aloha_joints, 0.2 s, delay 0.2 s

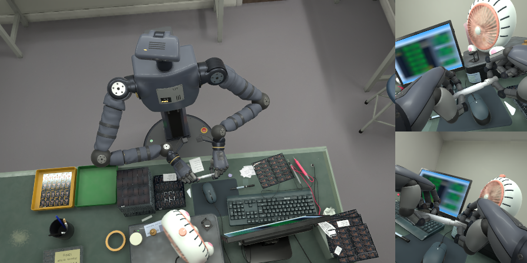R joints 60 31 -105 117 -39 -66 122, 491 49 903, 57 54 -63, 70 8 71, 1, tips 18 34 107, 19 56 108, 7 45 63, -10 43 56, -22 41 51. L joints 17 47 -47 133 -4 -63 82, 481 124 894, 40 -35 -85, -92 -14 -37, 1, tips 17 -34 106, 20 -56 108, 7 -45 63, -10 -43 56, -22 -42 51. Torso joints 679. Base. Camera 1017 -13 2531, -43 6 -90, 20 98 -3
[0.305, 0.816, -0.818, 2.327, -0.078, -1.096, 1.425, 0.01, 0.017, -0.034, 0.106, 0.020, -0.056, 0.108, 0.007, -0.045, 0.063, -0.010, -0.043, 0.056, -0.022, -0.042, 0.051, 1.044, 0.535, -1.830, 2.046, -0.679, -1.146, 2.121, 0.01, 0.018, 0.034, 0.107, 0.019, 0.056, 0.108, 0.007, 0.045, 0.063, -0.010, 0.043, 0.056, -0.022, 0.041, 0.051, 0.679, 0.000, 0.000, 0.000]

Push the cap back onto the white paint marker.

[0.305, 0.816, -0.818, 2.327, -0.078, -1.096, 1.425, 0.00, 0.018, -0.044, 0.101, 0.021, -0.046, 0.102, 0.007, -0.045, 0.063, -0.011, -0.042, 0.056, -0.021, -0.042, 0.052, 1.040, 0.516, -1.824, 2.037, -0.672, -1.153, 2.112, 0.00, 0.019, 0.044, 0.103, 0.021, 0.046, 0.102, 0.007, 0.045, 0.063, -0.010, 0.044, 0.056, -0.021, 0.042, 0.051, 0.679, 0.000, 0.000, 0.000]
